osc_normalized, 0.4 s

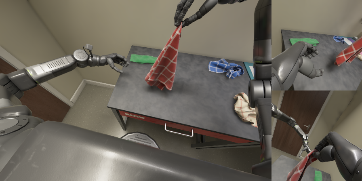R 453 -36 1238, -19 52 -83, 3 85 53, 0, tips 14 38 125, 17 50 125, 4 50 127, -13 47 122, -28 49 109. L 457 182 977, -18 -86 -47, -98 21 0, 53, tips 15 -13 124, 21 -80 125, 4 -80 125, -13 -81 122, -27 -83 109. Base. Head 14 58. Camera 67 18 1410, 50 12 -86, 24 -97 0

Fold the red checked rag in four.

[0.000, 0.000, 0.000, 0.000, 0.000, 0.000, 1.00, 0.000, 0.000, 0.000, 0.000, 0.000, 0.000, 0.000, 0.000, 0.000, 0.000, 0.000, 0.000, 0.000, 0.000, 0.000, 0.000, 0.000, 0.000, 0.000, 0.000, 0.000, -0.09, 0.000, 0.000, 0.000, 0.000, 0.000, 0.000, 0.000, 0.000, 0.000, 0.000, 0.000, 0.000, 0.000, 0.000, 0.000, 0.000, 0.000, 0.000, 0.000, 0.000]
